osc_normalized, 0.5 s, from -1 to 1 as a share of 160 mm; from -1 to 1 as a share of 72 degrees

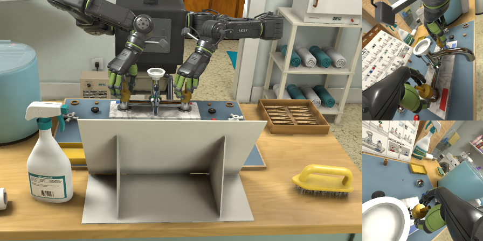R 491 -96 99, 1 0 -100, 71 -70 0, 39, tips 15 20 124, 23 74 126, 7 74 125, -10 40 66, -22 40 59. L 492 107 99, 1 0 -100, -71 70 -1, 40, tips 15 -19 124, 24 -74 126, 6 -74 125, -10 -40 66, -21 -39 59. Base. Camera 1774 -72 744, -86 11 -50, 9 99 7

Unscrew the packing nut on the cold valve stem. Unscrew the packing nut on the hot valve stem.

[0.006, 0.003, -0.005, 0.000, 0.000, 0.000, 0.18, 0.000, 0.000, 0.000, 0.000, 0.000, 0.000, 0.000, 0.000, 0.000, 0.000, 0.000, 0.007, 0.002, -0.003, 0.007, -0.001, 0.003, -0.008, 0.000, 0.000, 0.000, 0.17, 0.000, 0.000, 0.000, 0.000, 0.000, 0.000, 0.000, 0.000, 0.000, 0.000, 0.000, 0.000, 0.000, 0.000, 0.000, 0.000, 0.000, 0.000]
